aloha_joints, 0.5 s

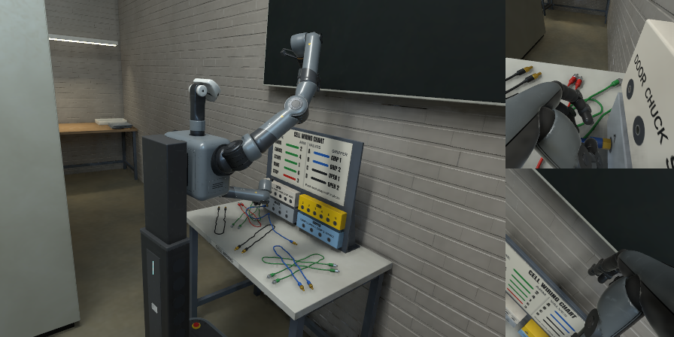R joints 121 56 -48 49 -106 112 -161, 553 -178 774, 0 0 -100, 100 0 0, 96, tips 17 -13 122, 29 106 123, 6 107 125, -18 107 121. L joints 32 4 -45 66 -17 -94 164, 638 104 73, 63 -2 -78, 19 -96 18, 8, tips 18 -29 108, 25 -64 109, 6 -44 75, -13 -41 68. Torso joints 745. Base. Camera -753 -1059 807, 71 65 -27, 68 -73 6
[0.551, 0.078, -0.777, 1.152, -0.291, -1.638, 2.866, 0.09, 0.018, -0.029, 0.108, 0.025, -0.064, 0.109, 0.006, -0.044, 0.075, -0.013, -0.041, 0.068, 2.105, 0.970, -0.839, 0.861, -1.849, 1.948, -2.819, 1.00, 0.017, -0.013, 0.122, 0.029, 0.106, 0.123, 0.006, 0.107, 0.125, -0.018, 0.107, 0.121, 0.745, 0.000, 0.000, 0.000]

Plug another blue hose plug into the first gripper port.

[0.275, 0.225, -0.760, 1.693, -0.474, -1.844, 2.628, 0.09, 0.018, -0.029, 0.108, 0.025, -0.064, 0.109, 0.006, -0.044, 0.075, -0.013, -0.040, 0.067, 2.101, 0.972, -0.838, 0.867, -1.848, 1.947, -2.816, 1.00, 0.017, -0.013, 0.122, 0.029, 0.106, 0.124, 0.006, 0.107, 0.125, -0.018, 0.107, 0.121, 0.746, 0.000, 0.000, 0.000]
